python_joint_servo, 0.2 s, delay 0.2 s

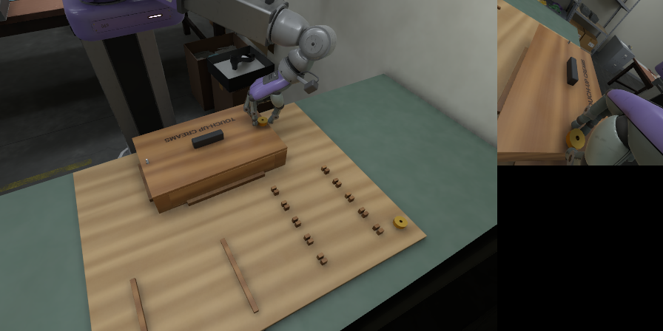R joints -30 82 216 -19 -113 147, 603 246 897, 0 0 -100, -49 -87 0, 26, tips 13 27 122, 24 68 124, 6 67 123, -7 29 65, -17 31 57. Torso joints 700. Base. Camera 1110 -54 1384, -59 30 -75, 46 89 0
arm.servo_j([-0.531, 1.424, 0.216, -0.336, -1.978, 2.564])
arm.gripper.move(0.026)
arm.move_thumb(0.013, 0.027, 0.122)
arm.move_index(0.024, 0.068, 0.124)
arm.move_middle(0.006, 0.067, 0.123)
arm.move_ring(-0.007, 0.029, 0.065)
arm.move_little(-0.017, 0.031, 0.057)
torso.move(0.700)
base.move(0.000, 0.000, 0.000)

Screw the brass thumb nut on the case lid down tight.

arm.servo_j([-0.532, 1.423, 0.215, -0.342, -1.975, 2.551])
arm.gripper.move(0.036)
arm.move_thumb(0.015, 0.022, 0.122)
arm.move_index(0.024, 0.072, 0.123)
arm.move_middle(0.006, 0.073, 0.122)
arm.move_ring(-0.008, 0.030, 0.072)
arm.move_little(-0.018, 0.032, 0.066)
